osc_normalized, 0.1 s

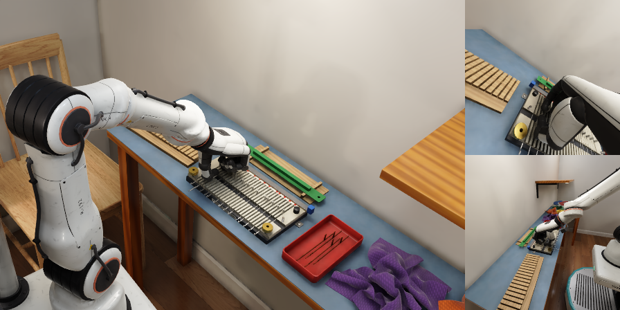R 525 146 22, 8 0 -100, 100 5 8, 2, tips 24 49 155, 26 84 157, 9 61 105, -14 57 94, -30 56 85. Base. Camera -182 -648 936, 53 57 -62, 77 -63 8

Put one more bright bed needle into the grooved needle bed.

[0.028, 0.000, 0.003, 0.000, 0.000, 0.000, 0.96, 0.000, 0.000, 0.000, 0.000, 0.000, 0.000, 0.000, 0.000, 0.000, 0.000, 0.000, 0.000, 0.000, 0.000, 0.000, 0.000, 0.000, 0.000]
